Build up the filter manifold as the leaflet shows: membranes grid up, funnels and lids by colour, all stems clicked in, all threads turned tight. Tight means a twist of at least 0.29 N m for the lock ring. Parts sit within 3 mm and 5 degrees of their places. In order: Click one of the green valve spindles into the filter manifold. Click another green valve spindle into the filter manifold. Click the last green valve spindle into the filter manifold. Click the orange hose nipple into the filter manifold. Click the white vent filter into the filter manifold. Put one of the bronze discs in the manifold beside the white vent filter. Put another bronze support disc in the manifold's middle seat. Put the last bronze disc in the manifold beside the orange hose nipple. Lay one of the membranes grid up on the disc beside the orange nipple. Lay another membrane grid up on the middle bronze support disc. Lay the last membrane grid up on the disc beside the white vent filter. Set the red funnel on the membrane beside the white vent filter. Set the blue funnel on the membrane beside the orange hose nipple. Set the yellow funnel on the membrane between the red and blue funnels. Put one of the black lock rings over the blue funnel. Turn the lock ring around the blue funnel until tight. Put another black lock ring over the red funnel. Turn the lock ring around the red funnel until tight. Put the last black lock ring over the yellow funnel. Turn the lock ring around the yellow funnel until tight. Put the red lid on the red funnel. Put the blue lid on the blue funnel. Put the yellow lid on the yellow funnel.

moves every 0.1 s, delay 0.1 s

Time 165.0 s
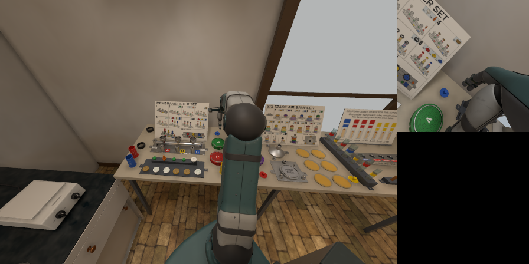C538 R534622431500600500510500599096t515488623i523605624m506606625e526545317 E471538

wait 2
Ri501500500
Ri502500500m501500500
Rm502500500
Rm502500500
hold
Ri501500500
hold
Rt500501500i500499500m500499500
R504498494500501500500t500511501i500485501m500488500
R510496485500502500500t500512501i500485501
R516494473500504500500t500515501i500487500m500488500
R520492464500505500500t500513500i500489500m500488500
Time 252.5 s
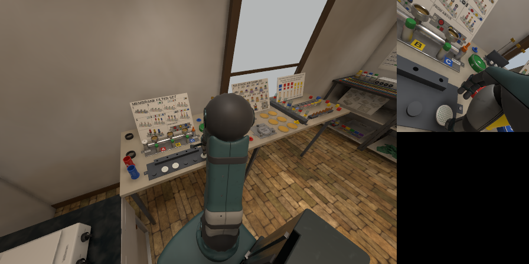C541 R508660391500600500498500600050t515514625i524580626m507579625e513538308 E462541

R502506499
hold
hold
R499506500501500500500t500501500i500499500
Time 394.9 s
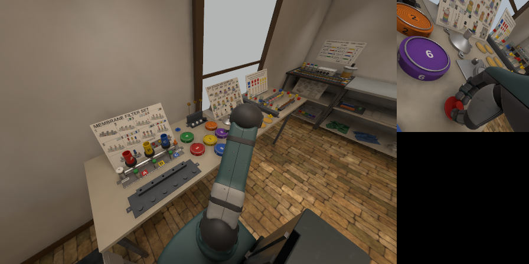C541 R567670427500600500537500593017t516532623i524565625m506564624e536560337 E462541

Rt500503500i500497500m500495500
Rt500504500i500496500m500495500
Rt500504500m500495500
Rt500499500i500496500m500499499
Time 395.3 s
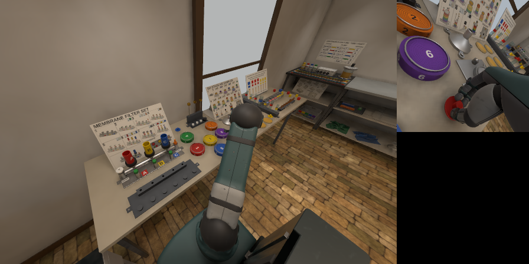C541 R567670427500600500537500593012t516533624i524561625m506559626e536560337 E462541

Ri500496500m500500499
Rt500501499i500499500m500498499
Rt500507499m500497500
Rt500511497i499500499m500495498
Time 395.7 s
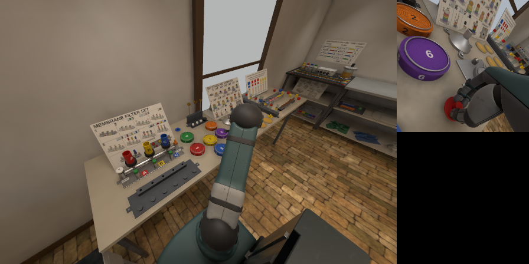C541 R567670427500600500537500593011t515532624i524558625m507559625e536560337 E462541

Rt500509498i499498499m500496498
Rm499495498
Ri500496499
Rt500508498
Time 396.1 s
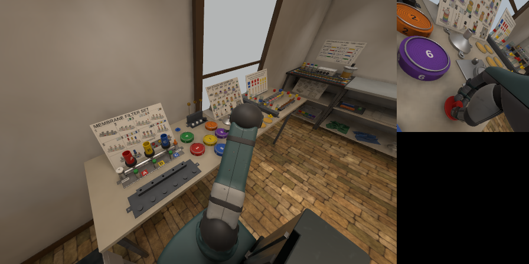C541 R567670427500600500537500593009t516535624i523559625m507558625e536560337 E462541

Rm500495498
hold
R500498500
R498486499500499500500
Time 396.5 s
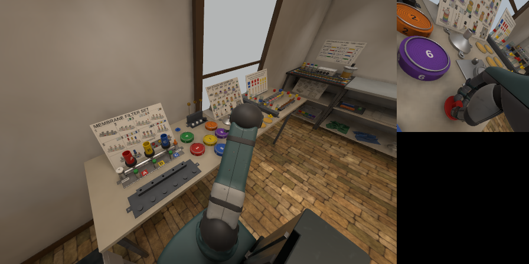C541 R567670427500600500537500593008t516535624i524559625m506557625e536560337 E462541

R495472498t500509497
R491458496500499500500i499496499m500495498
R489449495500498500500
R487445495499498500500t500509497
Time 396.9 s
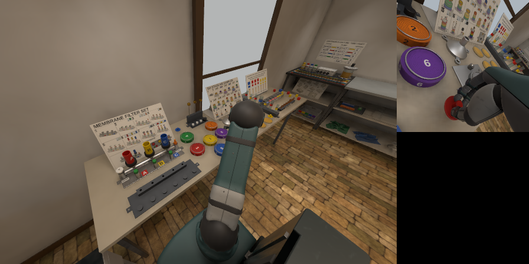C541 R565659426500600500536500593008t516535624i524559625m506557625e533554332 E462541

R485446495499498500500t500510497i499495498m500494497
R482448494500497500500
R478451492500496500500
R466463488499495500500
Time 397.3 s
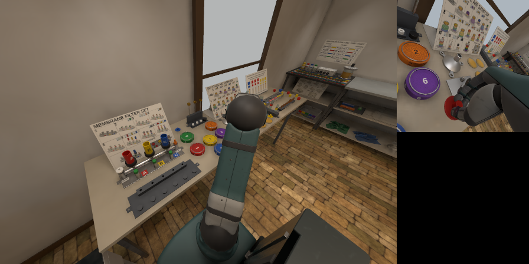C541 R559636424500600501532499595008t516535624i524559625m507557625e528545320 E462541

R455478484499493501500
R449491481500491500500
R447498480500490500500
R445500480499490501500
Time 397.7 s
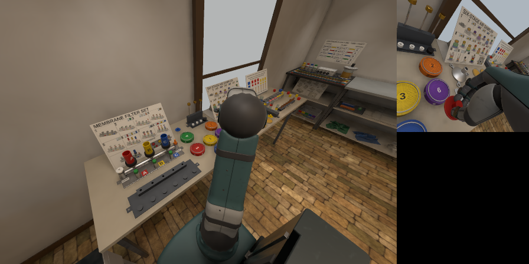C541 R542625417501600501522499598008t516535624i524559625m507557625e521539309 E462541

R444501480499490501500
R444501481500489500500
R444500481500488500500
R444500480499488501500
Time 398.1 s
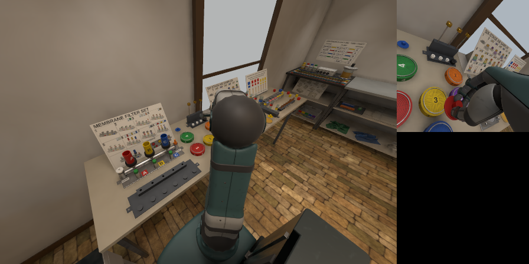C541 R520625409501600501507499600008t516535624i524559625m507557625e515536299 E462541

R443501480499488501500
R443501480500487501500
R443501479500487501500
R443501479499487501500
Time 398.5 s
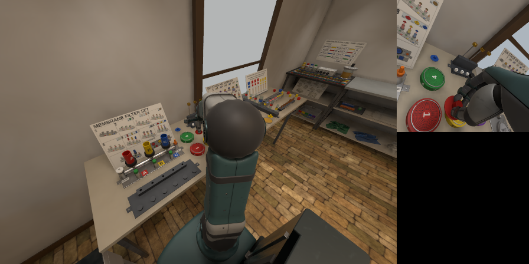C541 R497625400501600501488499599008t516535624i524559625m507557625e512534293 E462541

R442500480499486501500
R442500479500486501500
R443501478500486501500
R443501479499486501500
